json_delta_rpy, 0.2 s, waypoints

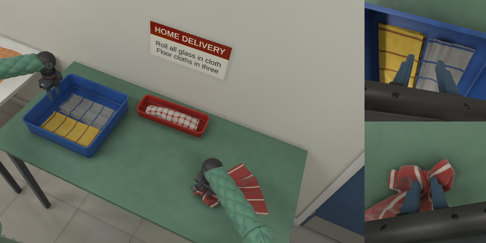R 746 -371 892, 1 -1 -100, 18 98 -1, 20. L 788 525 990, -8 1 -100, 99 7 -8, 40. Camera 115 -472 2140, 58 24 -78, 47 -88 8

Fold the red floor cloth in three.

{"right": {"position": {"x": -7.1, "y": 36.1, "z": -0.2}, "rotation": {"roll": 0.1, "pitch": 0.1, "yaw": -0.6}, "grip": 0.15}, "left": {"position": {"x": -0.1, "y": 0.2, "z": -0.2}}}
